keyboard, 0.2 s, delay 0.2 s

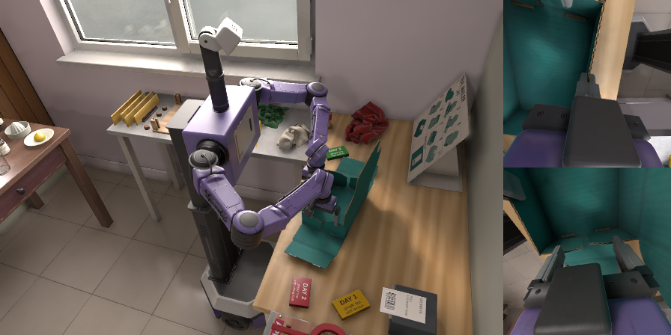R 151 1127 947, 7 99 8, 86 -2 -51, 93. L 129 1146 1089, -9 98 -15, -86 0 52, 3. Base. Camera 1219, -7 66 75, 99 11 0

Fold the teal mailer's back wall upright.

L> r3 z17
